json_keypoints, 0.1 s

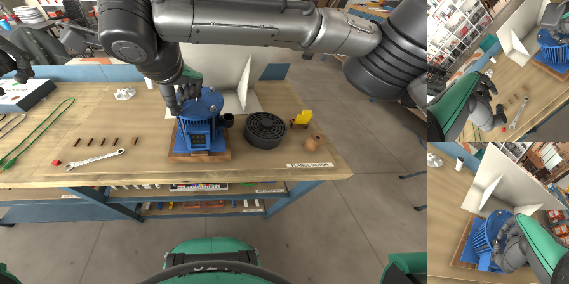R 434 67 182, -1 1 -100, 98 -22 -1, 2, tips 17 35 106, 18 58 107, 6 45 63, -10 43 56, -22 42 51. L 375 326 276, 0 0 -100, -98 18 0, 11, tips 17 -28 107, 18 -66 108, 6 -43 74, -10 -40 66, -22 -39 59. Base. Head -2 43. Camera 143 -4 411, 63 -2 -78, -3 -100 0
{"right": {"points": [435.0, 66.1, 302.3, 423.7, 69.5, 182.4, 445.2, 64.8, 182.2], "thumb": [16.8, 34.7, 106.1], "index": [18.3, 58.3, 107.4], "middle": [6.3, 45.1, 62.9], "ring": [-9.9, 43.2, 55.9], "little": [-21.8, 41.6, 50.5]}, "left": {"points": [374.4, 326.1, 396.1, 359.2, 328.8, 276.1, 390.0, 323.1, 276.1], "thumb": [17.2, -28.2, 106.8], "index": [17.6, -65.7, 107.6], "middle": [6.4, -43.3, 73.7], "ring": [-9.5, -39.8, 66.0], "little": [-21.5, -38.8, 59.5]}, "base": [0.0, 0.0, 0.000], "head": [-0.034, 0.749]}

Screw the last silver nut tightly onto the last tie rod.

{"right": {"points": [434.9, 68.1, 301.1, 425.7, 73.1, 181.2, 443.1, 63.3, 181.1], "thumb": [19.1, 44.8, 101.9], "index": [20.1, 48.3, 101.5], "middle": [6.3, 44.7, 63.2], "ring": [-10.1, 42.6, 55.7], "little": [-21.1, 40.8, 51.0]}, "left": {"points": [375.3, 327.3, 395.4, 360.0, 329.7, 275.4, 390.8, 324.1, 275.4], "thumb": [17.2, -28.2, 106.7], "index": [17.6, -65.5, 107.5], "middle": [6.4, -43.4, 73.9], "ring": [-9.5, -39.8, 66.1], "little": [-21.2, -38.9, 58.9]}, "base": [0.0, 0.1, 0.000]}
